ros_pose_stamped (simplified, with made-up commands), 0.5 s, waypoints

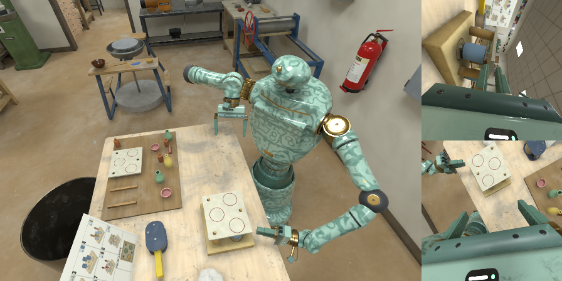R 412 -83 1162, 33 26 -91, 61 -79 0, 110. L 556 217 872, 52 -86 0, 2 1 100, 16. Base. Camera 961 347 1828, -49 -49 -72, -69 72 -3
right_pose: {position: {x: 0.4118, y: -0.0835, z: 1.1617}, orientation: {x: -0.924, y: -0.317, z: -0.203, w: 0.070}}
right_gripper: {position: 0.1099}
left_pose: {position: {x: 0.5559, y: 0.2168, z: 0.8719}, orientation: {x: 0.678, y: 0.196, z: 0.183, w: 0.684}}
left_gripper: {position: 0.0160}
base: {forward: 0.0000, left: 0.0000, turn_left: 0.000}

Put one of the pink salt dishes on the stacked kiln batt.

right_pose: {position: {x: 0.4118, y: -0.0834, z: 1.1618}, orientation: {x: -0.924, y: -0.317, z: -0.203, w: 0.070}}
left_pose: {position: {x: 0.5564, y: 0.2179, z: 0.8903}, orientation: {x: 0.678, y: 0.196, z: 0.183, w: 0.684}}
base: {forward: -0.0001, left: -0.0001, turn_left: 0.000}
